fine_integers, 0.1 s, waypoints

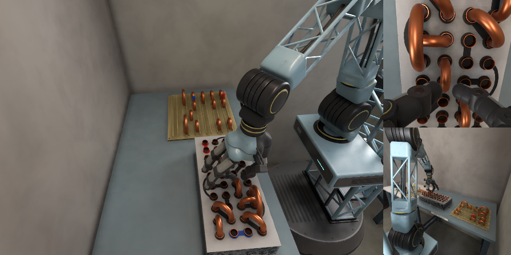R 547 295 152, 9 2 -100, 100 1 9, 12, tips 0 -19 175, 30 94 176, 0 17 178, -30 95 177. Base. Camera 684 685 694, -1 -75 -66, -100 6 -5
54745,29452,15213,21717,21965,1115,1205,0,-1855,17499,3034,9444,17596,0,1680,17754,-3034,9456,17664,0,0,0

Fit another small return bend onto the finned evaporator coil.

56722,21788,17687,21730,21961,1107,3292,0,-2855,17599,3034,12070,16035,0,2680,17854,-3034,12019,16083,2,0,5
